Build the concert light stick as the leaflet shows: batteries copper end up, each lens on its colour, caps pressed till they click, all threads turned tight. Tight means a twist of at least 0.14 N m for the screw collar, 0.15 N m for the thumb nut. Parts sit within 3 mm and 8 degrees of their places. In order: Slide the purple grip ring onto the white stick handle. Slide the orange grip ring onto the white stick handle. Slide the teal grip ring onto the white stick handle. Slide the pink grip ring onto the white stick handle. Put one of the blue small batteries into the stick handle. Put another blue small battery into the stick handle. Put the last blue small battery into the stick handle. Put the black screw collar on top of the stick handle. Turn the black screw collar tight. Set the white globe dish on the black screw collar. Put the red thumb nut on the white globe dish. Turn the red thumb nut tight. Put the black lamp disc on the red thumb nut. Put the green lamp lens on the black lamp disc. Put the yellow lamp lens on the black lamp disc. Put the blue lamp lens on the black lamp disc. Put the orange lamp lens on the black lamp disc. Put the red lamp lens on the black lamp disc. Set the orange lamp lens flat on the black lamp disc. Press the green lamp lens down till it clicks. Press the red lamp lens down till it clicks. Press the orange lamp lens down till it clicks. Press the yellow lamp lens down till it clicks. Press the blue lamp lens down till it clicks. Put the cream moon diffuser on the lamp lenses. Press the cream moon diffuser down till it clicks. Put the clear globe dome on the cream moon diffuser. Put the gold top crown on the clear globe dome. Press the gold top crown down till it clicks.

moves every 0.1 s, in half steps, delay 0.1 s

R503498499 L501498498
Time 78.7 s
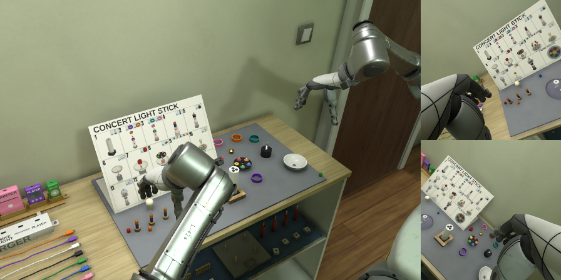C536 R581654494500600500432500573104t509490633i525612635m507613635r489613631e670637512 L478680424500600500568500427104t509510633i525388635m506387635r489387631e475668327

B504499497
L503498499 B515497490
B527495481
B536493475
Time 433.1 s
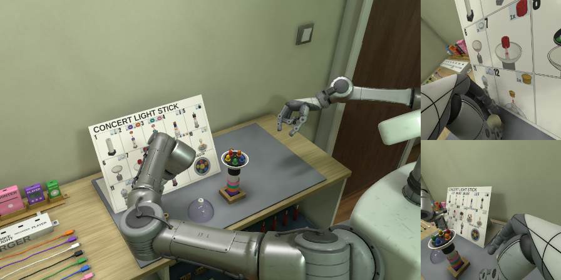C536 R571695532458571443420500560016t515528634i516573636m507547580r489543571e696659519 L455737484500600500600500505020t515471634i526435636m507434636r489457571e469676398

Lt501486496i499503498m499505497
L499486497t501490498m500504499r500500497
L501462498500502500500t501490498i499505499m500505499r500500497
L501434498500510500500t500490498r500500497
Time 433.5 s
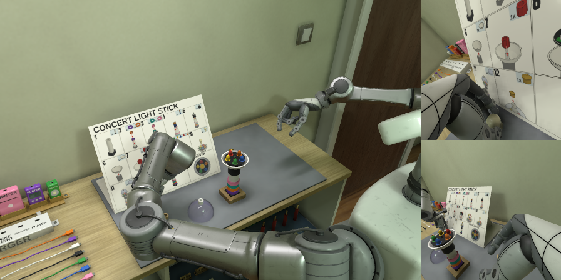C536 R571695532458571443420500560016t515528634i516573636m507547580r489543571e696659519 L455737484500600500600500505018t515469634i526434635m507434635r489457568e469675398

L501414498500518500500t500490498r500500497
L499400497500524500500t501489498r500499497
L501394496500526500500t501489497r500499497
L505394498498526499500t501489497r500499497
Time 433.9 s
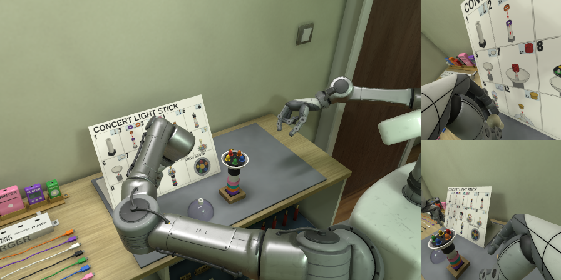C536 R571695532458571443420500560016t515528634i516573636m507547580r489543571e696659519 L455719484500600500600500493018t515469634i525435635m507434635r489456564e466666395

L511396500498528499500t501488496i499506498m499506497e494456489
L522400504501530498500t501488497r500499498
L542412508501534498500t501487497r500498499
L564426513500534500500t501486496
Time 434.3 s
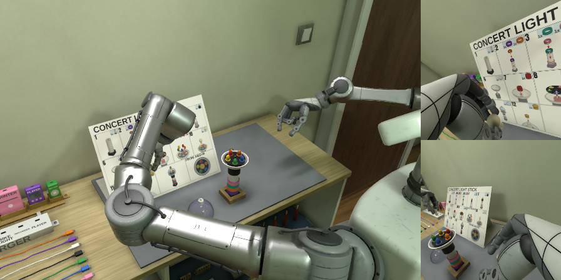C536 R571695532458571443420500560016t515528634i516573636m507547580r489543571e696660519 L458697485500600500596500472018t515469634i525435635m506435635r489455561e465655391

L581446517500534500500t501486496
L592466522500532500500t500486496i499506498
L598484524501528498500t500486496m500506498
L599494522501526498500t500486496
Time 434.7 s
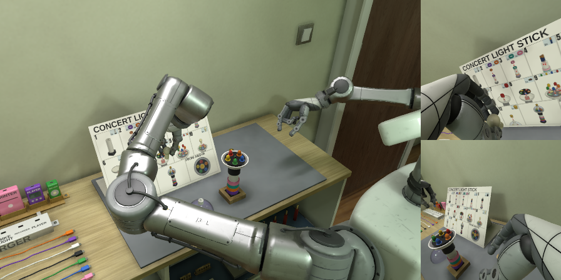C536 R571695532458571443420500560016t515528634i516573636m507547580r489543571e696660519 L474685489499600500586501448018t515469634i525435635m506435635r489453560e466649394

L601498521501526498500t500486496e518508546
L601498521501526498500t500486496e522510552
L601498523500524500500t500486496e524510553
L599498522500524500500t500486496
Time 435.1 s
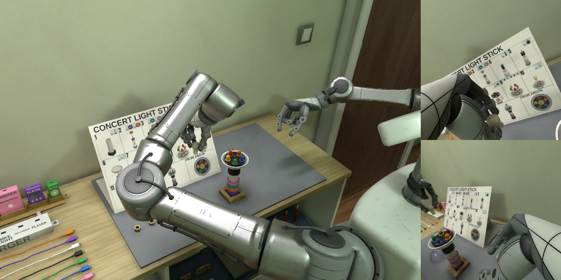C536 R571695532458571443420500560016t515528634i516573636m507547580r489543571e696660519 L496684494500600500574500433018t515469634i525435635m506435635r489453560e469649404

L601500523501526498500t500486496
L595504521501526498500t500486496
L583510518501526498500t499486496
L558518510501524498500t499486496
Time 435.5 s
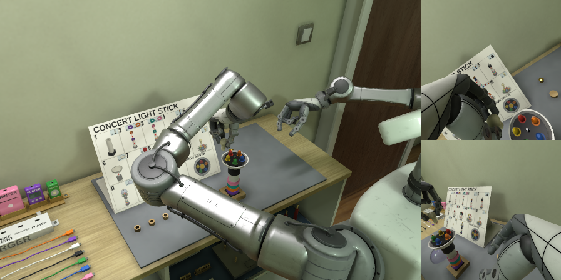C536 R571695532458571443420500560016t515528634i516573636m507547580r489543571e695660519 L518685500500600500560500420018t515469634i525435635m506435635r489453560e476650415

L525526501500520500500t499486496
L503524497500514500500t499486496
L497512497t499486496
Lt499486496
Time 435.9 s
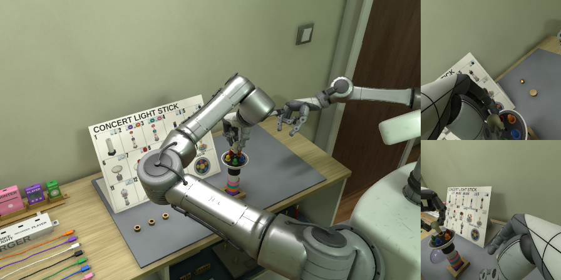C536 R571695532458571443420500560016t515528634i516573636m507547580r489543571e695659519 L526690502500600500547500412018t515469634i525435635m506435635r489453560e477653418

Lt499486496
Lt499486496
Lt499486496
L499498497501500498500t499486496m500505498
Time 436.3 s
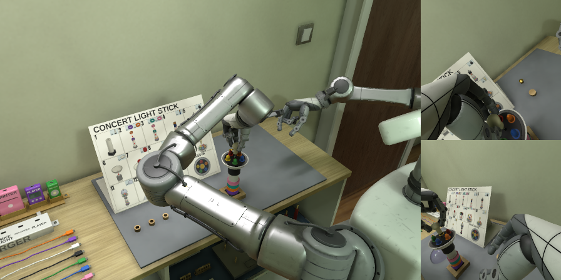C536 R571695532458571443420500560016t515528634i516573636m507547580r489543571e696659519 L526690502500600500547500412018t515469634i525435635m506435635r489453560e477653418

L499500497495500496500t499486496
L498504499490500494500t498486496
L498510499t498486496
L499516497499500497500t498486496
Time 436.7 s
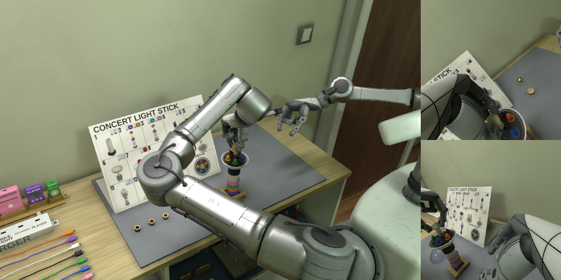C536 R571695532458571443420500560016t515528634i516573636m507547580r489543571e695659519 L526691502503600496547495412018t515469634i525435635m507435635r489453560e477654418

L500518496t498486496
L499514497500500500500t498486496
L499508497t498486496
Lt498486496e503514503
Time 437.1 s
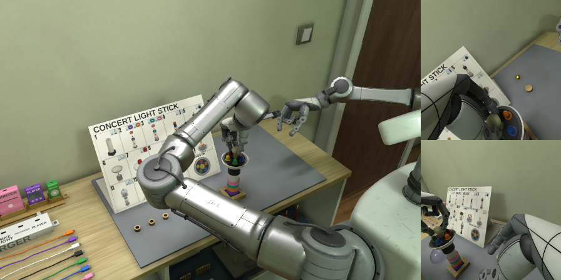C536 R571695532458571443420500560016t515528634i516573636m507547580r489543571e695659519 L526694502504600495546494412018t515469634i525435635m507435635r489453560e477656418

Lt498486496
Lt498486496
Lt498490497i499505499m500504499
L501498496500502500500t499497499i500502499m500501499
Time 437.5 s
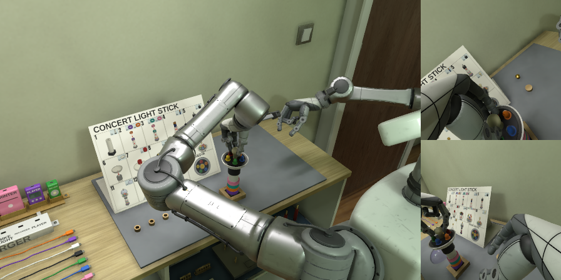C536 R571695532458571443420500560016t515528634i516573636m507547580r489543571e696660519 L525695502504600495547494412018t515469634i525435635m507435635r489453560e477657418

Lt500501500i500499500m500500499
L499498497500504500500m500499500
L499496497i500499500
L499496497501502498500t500501500i500499500m500499500
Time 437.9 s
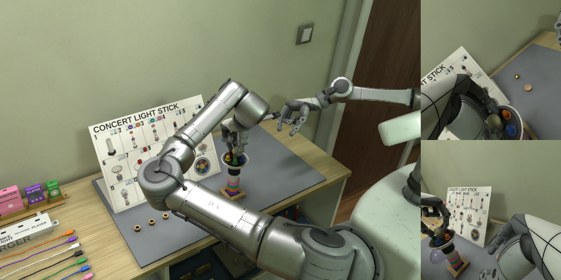C536 R571695532458571443420500560016t515528634i516573636m507547580r489543571e696660519 L526695502503600495545494411021t515470634i526434635m507433635r489453560e477657418

L499492497501504498500t500503500i500497500m500497500
L498476499502502501500m500496500
L497460503i500496500m500496500r500501503
L491466516507496505500t500499500i500497500m500497500r500502506
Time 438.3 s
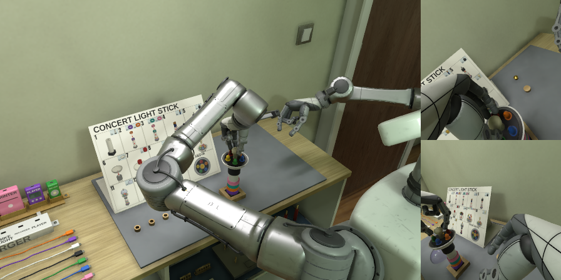C536 R571695532458571443420500560016t515528634i516573636m507547580r489543571e696660519 L525693503504600495543494410026t515473634i526431635m507430635r489453560e477656418

L485482526510492508500r500503507
L488492519i500499500r500502506
Lt500499500r500501504
L499500497502500501500r500500503
